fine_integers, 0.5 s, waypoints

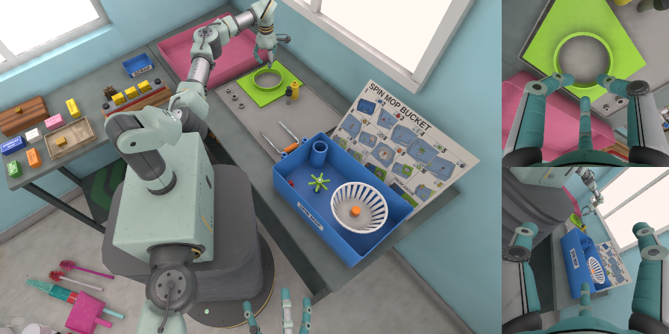R 263 -249 291, -1 100 -7, 93 4 38, 142, tips 0 -82 147, 71 41 147, -71 41 147. L 322 750 137, 0 -1 -100, 25 -97 1, 40, tips 0 28 147, 24 -14 147, -24 -14 147. Base. Camera 248 -305 984, -3 51 -86, 100 -6 -8
26313,-24919,29134,-10301,-15550,-14360,14210,0,-8185,14667,7070,4081,14674,-7071,4081,14674,32226,75041,13714,31113,3929,16,3965,0,2781,14657,2384,-1397,14697,-2417,-1419,14666,0,0,0

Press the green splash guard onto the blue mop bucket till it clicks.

26305,-24931,29128,-10294,-15550,-14364,14210,0,-8180,14669,7068,4079,14675,-7068,4079,14675,32132,75530,12645,31088,4064,-2,3962,0,2699,14606,2374,-1390,14702,-2474,-1413,14620,4,6,-1
